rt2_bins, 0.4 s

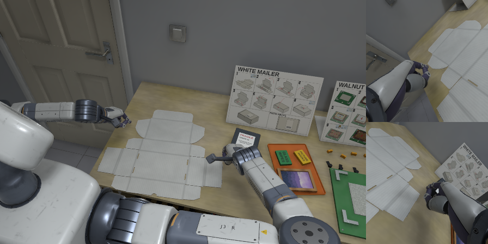R 450 -416 75, 3 2 -100, 98 21 4, 0, tips 33 79 94, 28 110 122, 6 40 64, -10 38 59, -22 38 54. L 513 40 77, 3 -2 -100, -98 20 -3, 0, tips 33 -78 95, 28 -105 124, 5 -40 64, -10 -37 59, -22 -37 55. Base. Camera -140 -375 894, 67 15 -72, 24 -97 2

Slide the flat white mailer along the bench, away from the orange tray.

0 116 133 113 132 117 184 255 128 128 128 128 128 128 128 128 128 128 128 128 128 128 128 144 103 113 124 116 73 255 128 128 128 128 128 128 128 128 128 128 128 128 128 128 128 128 128 128
